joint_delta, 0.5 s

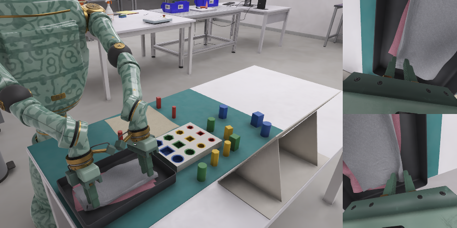R joints 60 -11 -5 41 146 94 74, 668 -123 788, 25 0 -97, 97 -1 25, 21. L joints 82 -5 -98 24 100 -70 -37, 673 67 790, 26 -1 -97, -97 1 -26, 21. Torso joints 296. Base. Camera 1198 -311 1367, -64 59 -49, 67 74 1

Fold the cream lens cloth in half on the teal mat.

R490496514513504434522511 L505513480531452556524511 B500500500
